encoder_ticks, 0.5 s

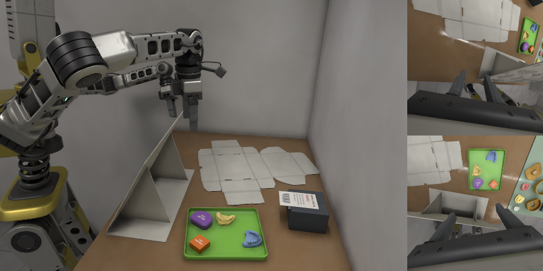R joints 136 33 -125 85 128 -89 39, 470 -200 350, 0 0 -100, 0 -100 0, 90. L joints 60 58 -46 90 98 -91 7, 480 280 196, 8 -47 -88, -35 -84 42, 40. Torso joints 467. Base. Camera 336 -946 641, 21 89 -41, 97 -23 -1
3600,2421,626,3010,3500,1033,2495,90,2733,2714,1523,3070,3161,1013,2133,40,467,0,0,2048

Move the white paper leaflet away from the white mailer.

3600,2421,626,3010,3500,1033,2495,90,2566,2616,1642,2855,3451,1003,1624,40,468,0,0,2048
